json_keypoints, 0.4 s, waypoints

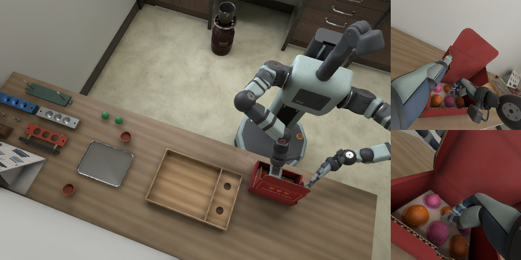R 530 -23 55, 15 21 -97, 99 0 16, 0, tips 13 35 103, 17 44 105, 5 44 105, -11 40 102. L 466 48 179, 8 -98 -17, -97 -11 19, 27, tips 46 -87 62, 22 -122 80, 4 -130 84, -15 -121 82. Base. Camera 946 -295 1354, -38 -13 -92, -36 93 2
{"right": {"points": [511.9, -47.8, 171.3, 520.3, -23.1, 53.7, 540.1, -23.0, 56.8], "thumb": [12.9, 35.2, 103.4], "index": [16.6, 44.3, 104.7], "middle": [4.7, 44.2, 105.1], "ring": [-10.8, 39.9, 102.3]}, "left": {"points": [456.5, 165.9, 199.9, 443.6, 45.4, 183.7, 488.9, 50.7, 174.8], "thumb": [46.2, -87.0, 62.4], "index": [22.1, -121.9, 79.9], "middle": [3.6, -130.4, 83.7], "ring": [-14.9, -121.1, 82.3]}, "base": [0.0, 0.0, 0.000]}

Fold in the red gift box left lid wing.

{"right": {"points": [513.0, -48.0, 163.4, 520.4, -23.8, 45.6, 540.1, -23.7, 48.6], "thumb": [17.4, 65.7, 85.5], "index": [16.5, 26.1, 95.0], "middle": [4.3, 32.0, 98.8]}, "left": {"points": [473.4, 111.2, 199.8, 483.1, -9.3, 183.2, 524.9, 3.5, 174.6], "index": [22.2, -120.6, 81.5], "middle": [3.7, -127.8, 86.7], "ring": [-14.8, -122.0, 81.4]}, "base": [0.1, 0.1, 0.000]}
